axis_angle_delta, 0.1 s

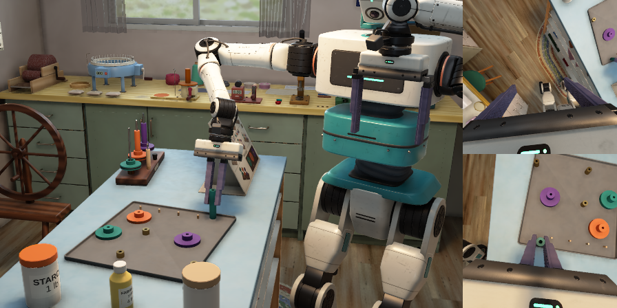R 397 -313 813, 36 12 -93, 32 -95 0, 18. L 410 162 1100, 0 0 -100, 0 -100 0, 128. Base. Camera 1489 536 1419, -77 -55 -32, -59 81 1

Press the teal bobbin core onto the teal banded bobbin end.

right position: 0.0 -0.2 1.4; gripper: 0.0
base: 0.0 0.0 0.0
